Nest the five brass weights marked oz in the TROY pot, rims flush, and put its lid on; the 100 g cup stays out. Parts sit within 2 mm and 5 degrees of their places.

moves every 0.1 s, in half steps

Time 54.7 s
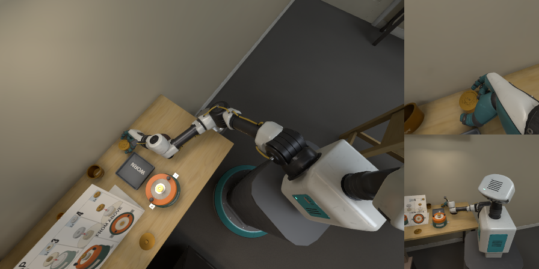C570 R410725320429562469460500592043t515507624i515586625m506544574r490541563l479539559e528692345

Rr500500502
Rr500500502
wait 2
Rt500511500i500489500r500499501
hold
Rt500499500i500499500
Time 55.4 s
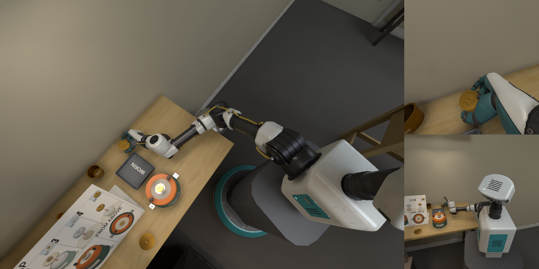C570 R410725320429563469460500592032t515514625i515579625m506544574r490540566l479539559e528692345

Rt500505499i501494499m500500499r500500499
Rt501514498i502485498m500500497r500500497l501501498
Rt501524496i502477496
Rm500500497r500500497l501501497
Rt501523495i502477495m500500497r500500497
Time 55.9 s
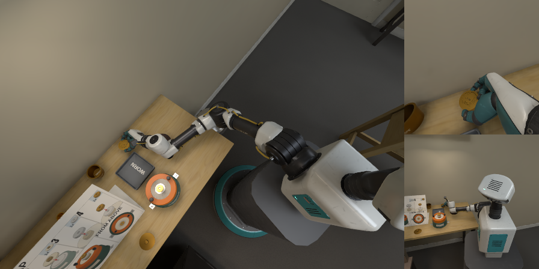C570 R410726320429563469460500592030t515516624i515577625m506544571r490540563l479540557e528692345

R502494499t502522496i503479496m500500497l500500498
R502490499t502519496i503480496m500500497r500500497l500500498
R496482493500498500500t502518497i502482497m500500497l500500498
R488472484500494500500t502516497i501483497m500500497r500501497l500501498
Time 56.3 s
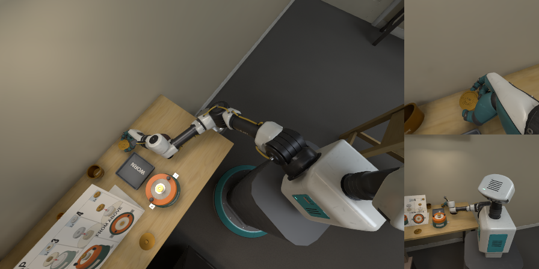C570 R409725320429563468460500591030t513516624i515577625m506544567r490540560l479540554e527692345

R475460466500488500500t503515498i501484497m500500497r500501497l500501498
R461448446500482500500t503514498i502485497m500500497l500501498
R451440433501478502500i502485498m500501498r500501498l500501498
R448442431501476502500t503513498i502486498
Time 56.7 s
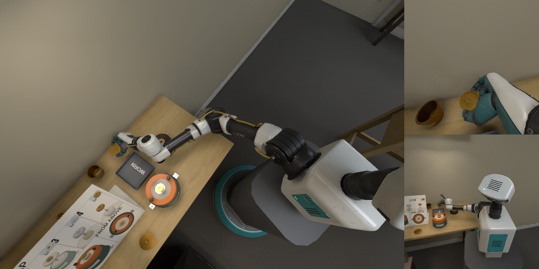C570 R402716310433563460449500586030t513516624i514577625m507544563r490541557l478541552e522694337

R447450434500476500500m500501499r500501499
R445460438500476500500r500502499
R445474438499476503500
R446490439499478503500
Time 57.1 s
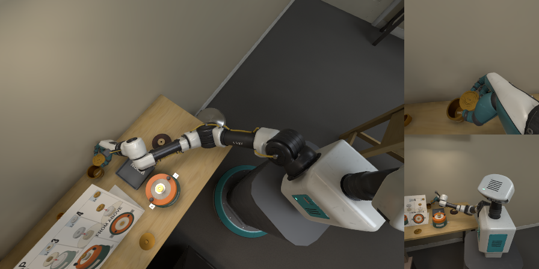C570 R389709296441563449435500576031t514516624i514577625m506545563r490543556l478542551e512696320

R455500448500480500500
R470504462500484500500
R486506480499490503500
R497506495
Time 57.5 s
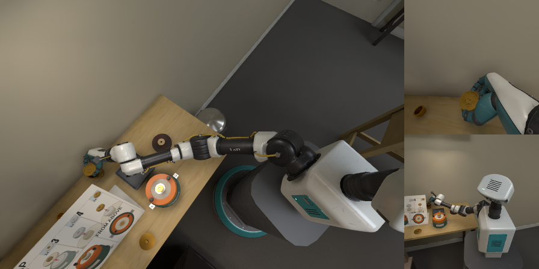C570 R382711287448563442426500567031t514516624i514577625m506545563r490543556l478542551e506694308

R503502501
hold
hold
hold
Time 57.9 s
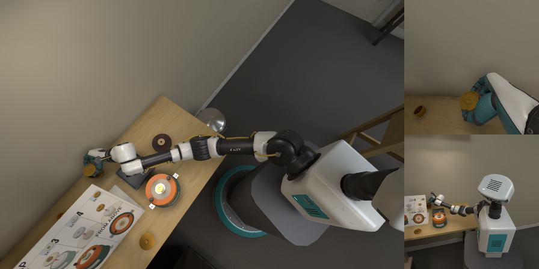C570 R381713287447562442426500567031t514516624i514577625m506545563r490543556l478542551e506694307

hold
hold
hold
Rt504513499
R505492501
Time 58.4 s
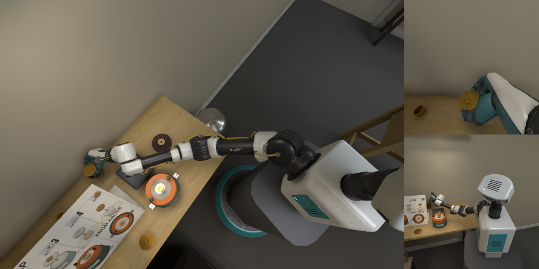C570 R381713287447562442426500567031t514515624i514577625m506545563r490543556l478542551e506694307

hold
hold
Ri502487498
hold
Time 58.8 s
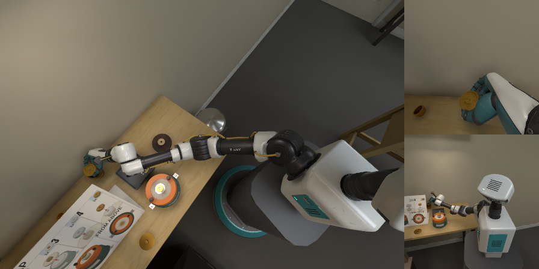C570 R381713287447562442426500567031t515515625i514577625m506545563r490543556l478542551e506694307

hold
R504500500t502512498
R504506500
R503510498
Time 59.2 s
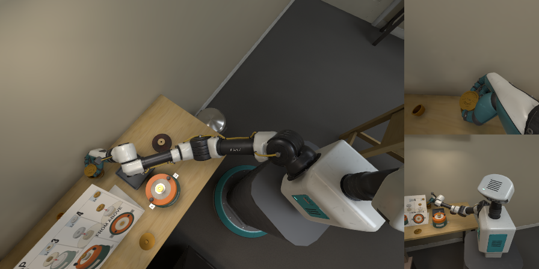C570 R381714287447562442426500567031t514515624i515577625m506545563r490543556l478542551e506694307

R504510500
R504508500t503514498i501486498
R505508501
R504506500
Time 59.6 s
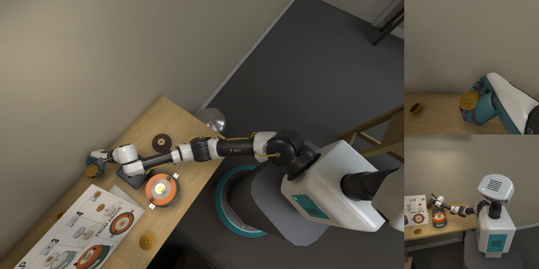C570 R381718287447562442426500567031t514515624i514577625m506545563r490543556l478542551e506695306

R504504500
R504500500
Rt503513498i503487498
hold
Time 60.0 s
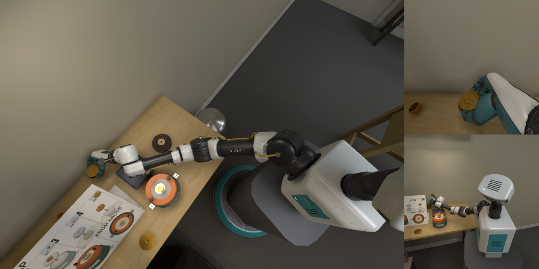C570 R381719287447562442426500567031t514515624i515577625m506545563r490543556l478542551e506695306

hold
R503496498t502509499i501491499
R503496498t501503500i500497500
Rt500499500i499501500
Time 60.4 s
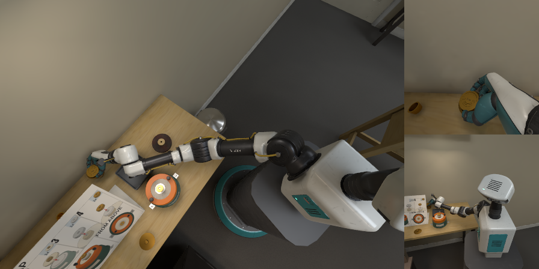C570 R381719287447562442426500567032t514514624i515577626m506545563r490543556l478542551e506695305

Rt500497500i499503500
Rt500495500i499506500m500500501
Rt500496500i500506500m500499505r500499502l500500503
R503486501t501498500m500499506r500498506l500499503
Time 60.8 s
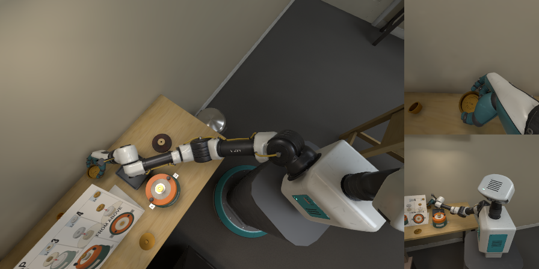C570 R381719287447562442426500567039t514510624i514583626m506544565r490542557l478542552e506695305

R504476500i501501500m500500506r500498504l501498506
R504478500m500500506r500497504l500499503
Rm500499505r500498504l500500503
Rm500499504l500500502
